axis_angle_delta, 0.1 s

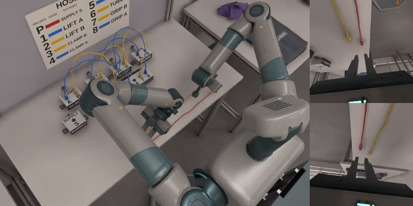R 410 -370 928, 1 -66 -75, 100 0 1, 24. L 405 147 932, 0 66 -75, -100 -1 0, 24. Base. Camera 91 460 2038, 33 -39 -86, -66 -74 9

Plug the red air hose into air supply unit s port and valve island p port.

right position: -0.9 -1.1 -2.7; rotation: -0.63 0.60 0.49 0.7
left position: -1.0 -0.5 -3.1; rotation: 0.81 0.53 0.23 0.3
base: 0.0 0.0 0.0
